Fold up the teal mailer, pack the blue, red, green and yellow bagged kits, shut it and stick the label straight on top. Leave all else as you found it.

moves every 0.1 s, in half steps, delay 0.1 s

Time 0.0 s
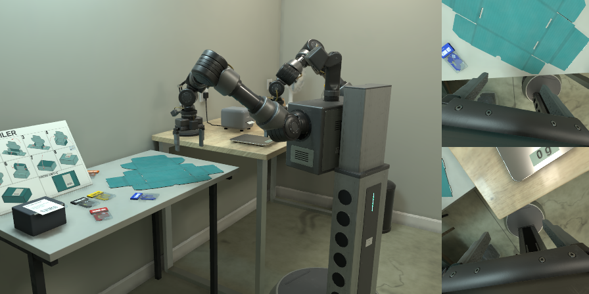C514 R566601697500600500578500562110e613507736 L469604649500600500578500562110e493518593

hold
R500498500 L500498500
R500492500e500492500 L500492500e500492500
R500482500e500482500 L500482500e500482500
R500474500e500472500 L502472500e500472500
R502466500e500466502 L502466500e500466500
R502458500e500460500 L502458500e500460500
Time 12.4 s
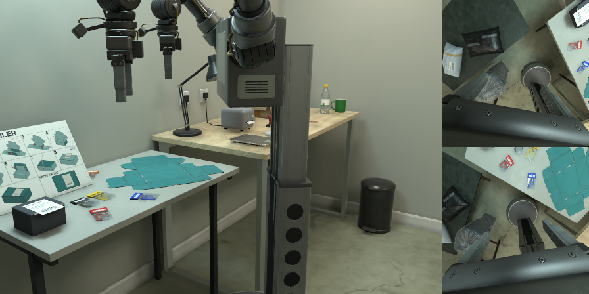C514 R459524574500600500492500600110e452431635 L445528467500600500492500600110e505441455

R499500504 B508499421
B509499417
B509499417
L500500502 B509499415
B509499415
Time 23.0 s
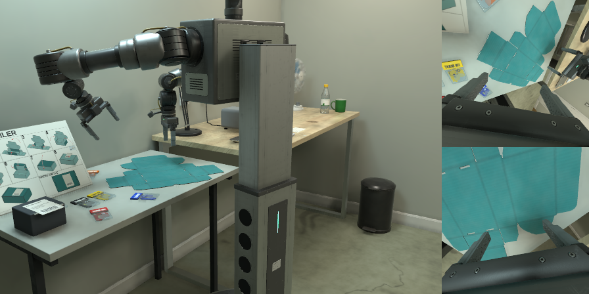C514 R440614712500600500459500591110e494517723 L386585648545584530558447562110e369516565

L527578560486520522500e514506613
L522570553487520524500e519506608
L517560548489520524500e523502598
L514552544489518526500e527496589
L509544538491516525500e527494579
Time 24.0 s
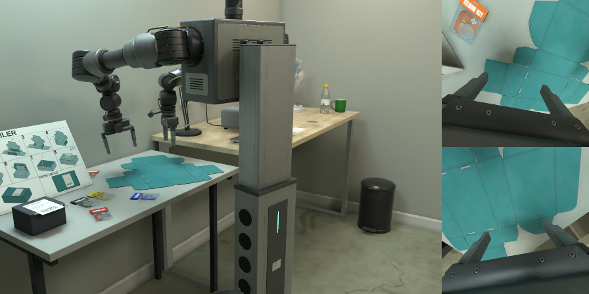C514 R440613712500600500459500591110e493517723 L393611671514599504588486546110e380517612

L497508516498508512500e516496530
L498506512498506510500e514496523
L498504508
L499502504499502504500
hold
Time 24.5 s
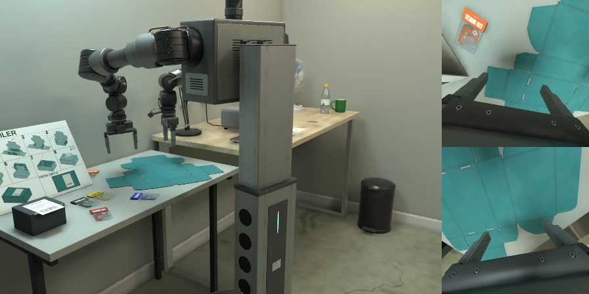C514 R440613712500600500459500591110e493517723 L392613675505600502591494541110e384516619

hold
hold
R500526500500502498490 L502526500502500500494
R502552500 L502552500
R502562498 L502564500
R498552500502500500500 L500552502
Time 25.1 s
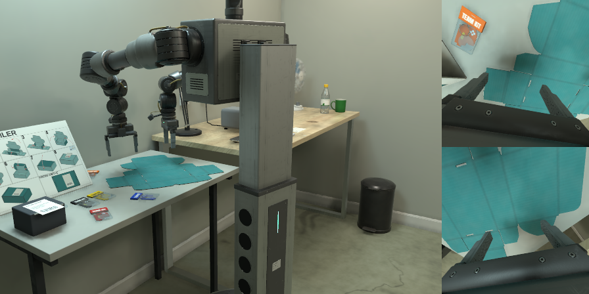C514 R440617712501600500460501591102e493520721 L392616674504600502591495541109e386519620

R500538500 L500538500
R500524498 L502524498
R500510500 L502510500
L502504500500500498500
hold
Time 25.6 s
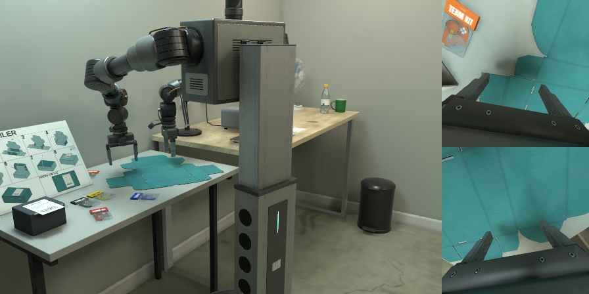C514 R440627712501600500460500592100e491526717 L392627675504600502591495541104e388525621

hold
hold
hold
R500512500 L498512500
R500528500 L498526500
R498546500 L496546499
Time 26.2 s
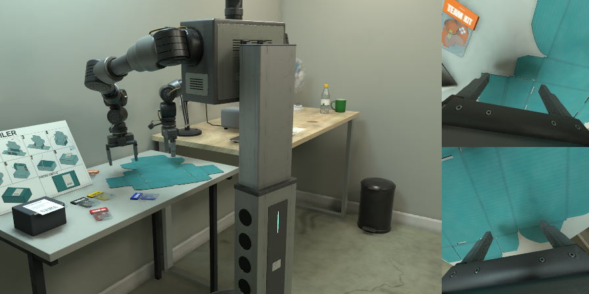C514 R440628713501600501460500592100e491527717 L392628675505600503591494541104e389526621

R496552499 L496552501
R498550498 L498552500
R500542500 L500542500
R500530500 L500530500
R500522500 L500520500
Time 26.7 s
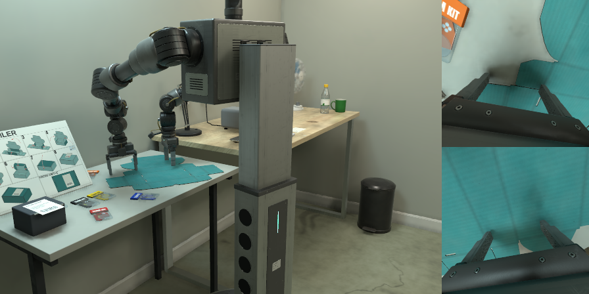C514 R440639712501600500460500591100e489535710 L391639675506600502591494541104e394534624

L500512502
R500508500
hold
hold
R500506500 L503504495e491494492
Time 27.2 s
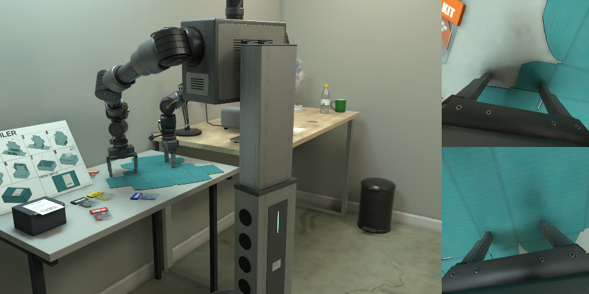C514 R440641712500600500460500592100e489537708 L391641675504600502591496541104e396536625

R500504500 L506500489
R500502502500498500500 L509500484501498496500
R500502502500494500500 L512500482500492498500
R500504502500488500500 L519502477500486498500
R500504502500480500500 L528502471500480498500
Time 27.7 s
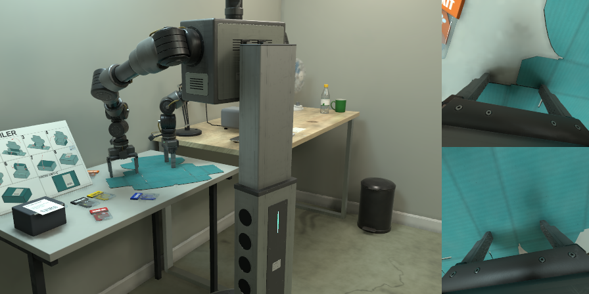C514 R439641713500600500458500591100e489537709 L393641672504600503591495542104e393534622

R499504504500474500500 L538502465500474498500
R497502505500470500500 L544502462498470498500
R497504505500468498500 L553502462500468498500
R497504505500466498500 L556502462500466498500e488516469
R497504505500468500500 L556502466500466498500
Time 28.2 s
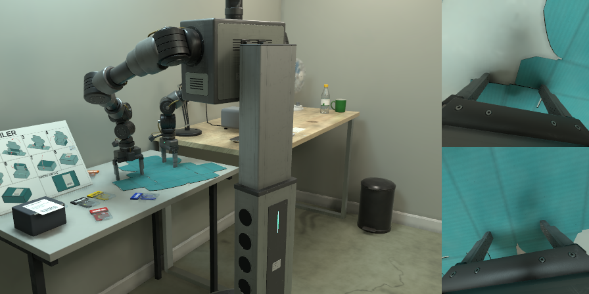C514 R439641713500600500439500579100e488536708 L402641664504600504579495561104e388537613

R497504505500470500500 L555502470500468498500
R497504505500472500500 L552502476498472498500
R497504504500476500500 L544502482498476498500
R498504502500484500500 L533502488500482498500
R498504502500490500500 L522502494500488498500
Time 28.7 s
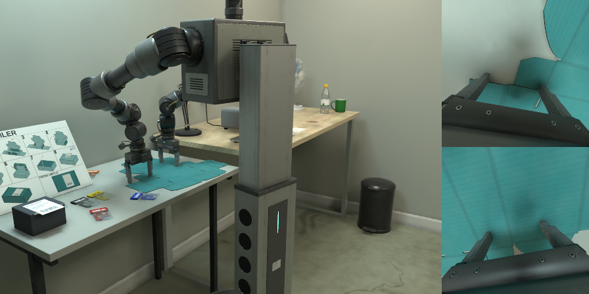C514 R438641714500600500422500563100e487535707 L414641658503600504563495577104e387541608

hold
L501496504
L480466529
L456432558e490446531
L435432591e503440556
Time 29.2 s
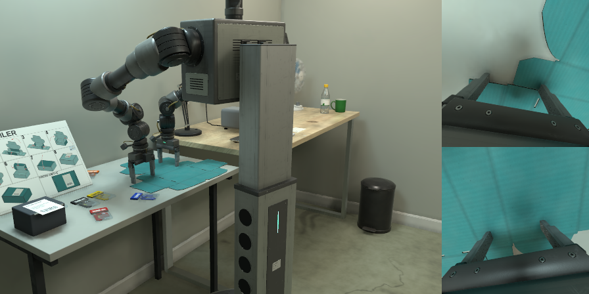C514 R438641715500600500418500558100e486535707 L416639658503600504558495582104e387541608

L431454609e526454576
L436474606
L444478595
L460484569
L473488546
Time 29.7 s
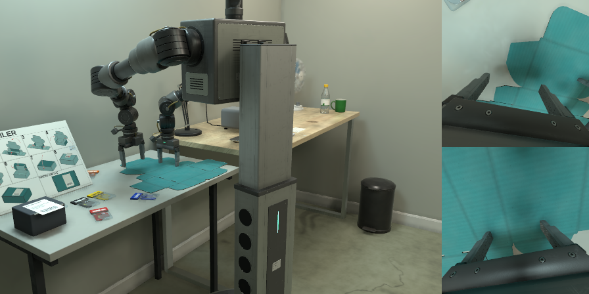C514 R438641715500600500418500558100e486534707 L401628682504600504557494582104e393531625

L486496522
hold
hold
hold
hold
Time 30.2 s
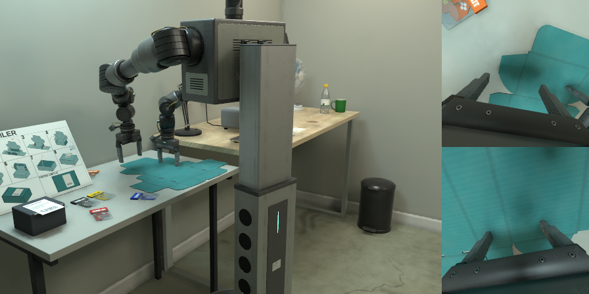C514 R438641715500600500418500558100e486535706 L397626688504600504557494582104e398529631

L500514500500502500500
L502530500500504500500
L504548499500506500500
L504556499500508500500
R500508500 L502554500
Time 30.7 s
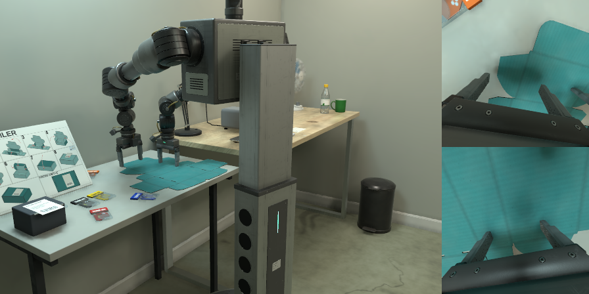C514 R438641715500600500418500558100e486535707 L398633688504600504560494580104e400532632

R500512500 L500544500
L500528502
L498518502
hold
R502512500500500500500
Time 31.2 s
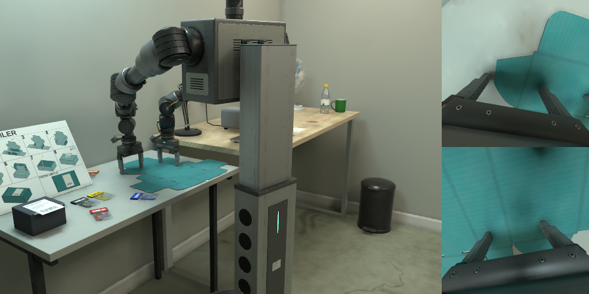C514 R438641715500600500418500558100e486535706 L398641687504600504561494579104e407539634

L500502502
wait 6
R500514500 L503506507
R500516500 L506510511
L509510516
L513510519
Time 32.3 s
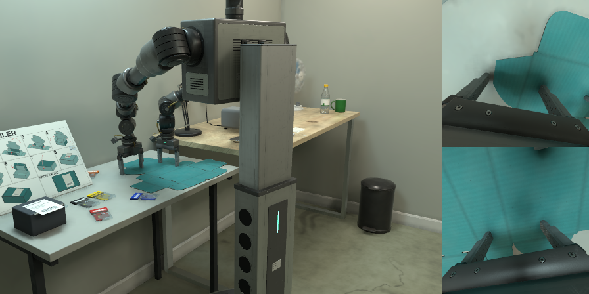C514 R438641715500600500418500558100e486535706 L398641688503600504561495579105e409539635

L513508519
R500516500
L506500511
L504492511
L506484511
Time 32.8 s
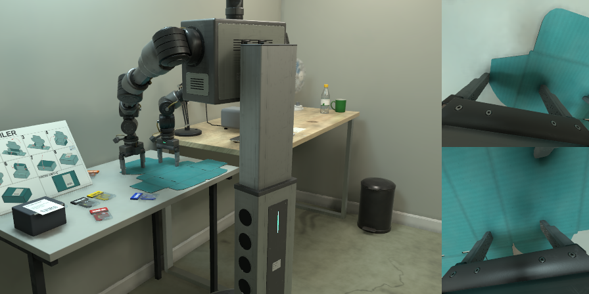C514 R438641715500600500418500558100e486535706 L400641689502600503561496579105e412540638

L506478511
L509472514505500497500
L511468516505500495500
L514464521510500492500e461472480
L514462521515500487500
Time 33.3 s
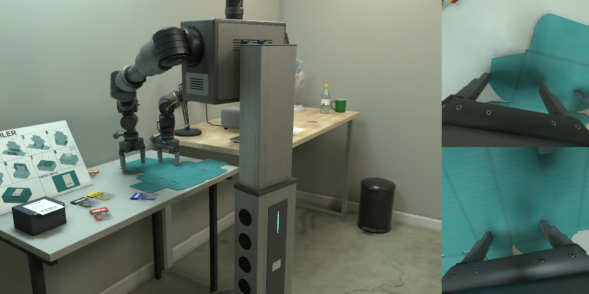C514 R438641715500600501418500558100e486535706 L400635690503600505561494579105e406536635

L503470505517502485500
L488486487517500485500
L482514480515500489500
L485538485510500492500
L491542492505500495500
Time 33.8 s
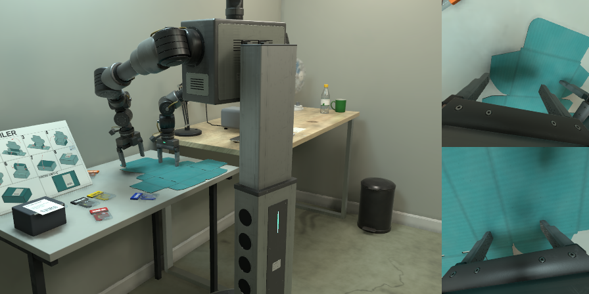C514 R438641715500600500418500558100e486535706 L400630689512598517560479577104e394533624

L494530499
L498514502502500498500
hold
hold
hold
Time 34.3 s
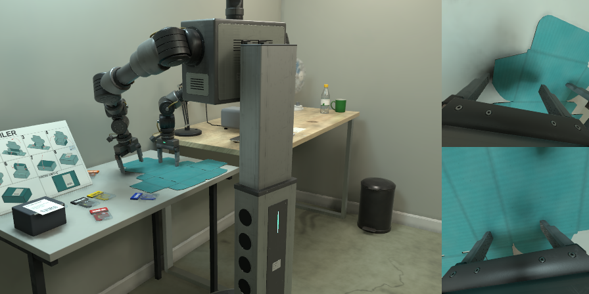C514 R438641715500600500418500558100e486535706 L399636688515597520559475576104e394538622

hold
hold
L497504504
hold
hold
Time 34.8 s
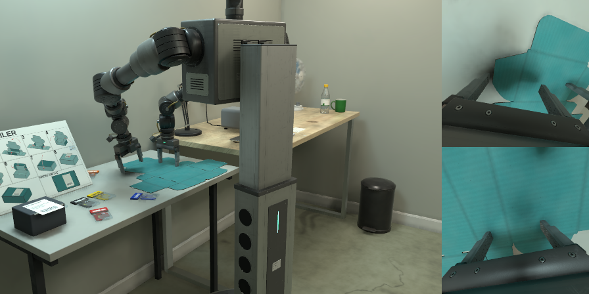C514 R438641715500600500418500558100e486535706 L399636688515597520559475576104e394538622

hold
L502506509505500495500
L506508513510500492500
L506508513
L506504513505500497500
L504490513510500492500
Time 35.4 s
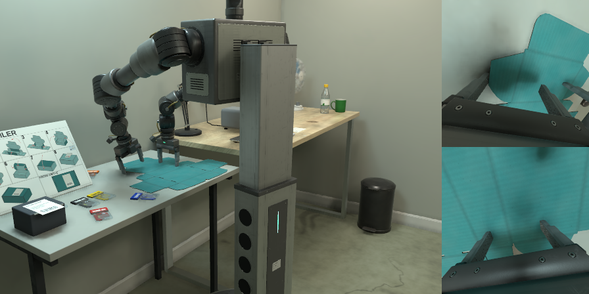C514 R438641715500600500418500558100e486535706 L400637690518595524558470575104e394539621

L506476511519500485500
L507466514527500479500
L508462512529500475500
L506462511534500470500
L504466511541500469500e477522432
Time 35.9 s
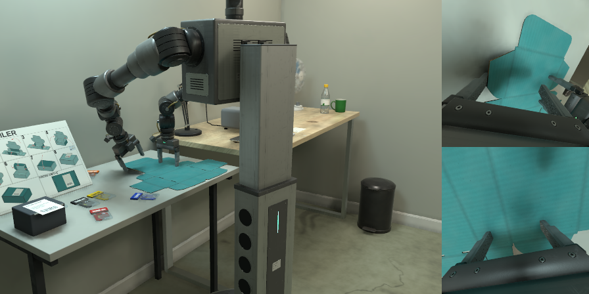C514 R438641715500600500419500558100e486535706 L401632691527589536555455571105e389540611

L500476508541500469500
L499484506534500474500
L501498504520500484500
L501510506
L504510509502500498500
